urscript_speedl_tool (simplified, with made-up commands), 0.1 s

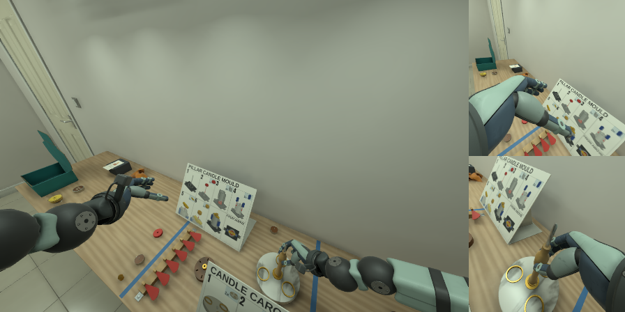R 174 593 292, -53 85 6, 11 0 99, 18, tips 13 23 104, 20 54 106, 4 55 105, -8 36 47. L -218 306 329, 60 55 58, 70 0 -72, 81, tips 13 10 103, 18 -89 104, 3 -89 105, -11 -90 102. Base. Camera 746, 0 51 86, 100 0 0

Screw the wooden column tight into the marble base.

right: speedl(in_tool([-0.005, -0.007, -0.002, -0.43, -0.01, 0.65]), a=5)
right: rq_move(243)
right: set_thumb([0.000, 0.000, 0.000])
right: set_index([0.000, 0.000, 0.000])
right: set_middle([0.000, 0.000, 0.000])
right: set_ring([0.000, 0.000, 0.000])
left: speedl(in_tool([0.000, 0.000, 0.000, 0.00, 0.00, 0.00]), a=5)
left: rq_move(0)
left: set_thumb([0.000, 0.000, 0.000])
left: set_index([0.000, 0.000, 0.000])
left: set_middle([0.000, 0.000, 0.000])
left: set_ring([0.000, 0.000, 0.000])
set_base([0.000, 0.000, 0.00])
